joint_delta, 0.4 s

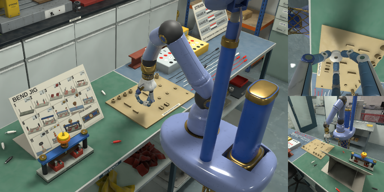R joints -41 29 -49 130 37 36 -17, 405 -14 105, 0 -1 -100, 95 -31 0, 30, tips 0 -23 146, 20 12 146, -19 12 147. Torso joints 595. Base. Camera -543 1180 1218, 51 -63 -58, -75 -66 5

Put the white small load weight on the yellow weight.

R341476513444427553569485t500512495i487492494m515491493 B500500500
